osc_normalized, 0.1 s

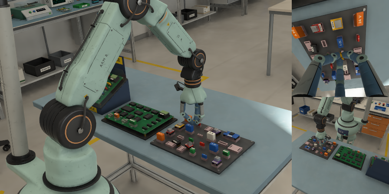R 472 -47 62, 0 -1 -100, 76 -65 0, 1, tips 0 -8 145, 10 6 146, -6 2 145. Base. Camera -464 -789 740, 62 66 -43, 69 -71 -9

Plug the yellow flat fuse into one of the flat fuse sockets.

[-0.005, 0.062, -0.001, -0.002, 0.005, 0.252, 0.90, 0.000, 0.013, -0.017, -0.013, -0.013, -0.013, 0.019, -0.006, -0.019, 0.000, 0.000, 0.000]
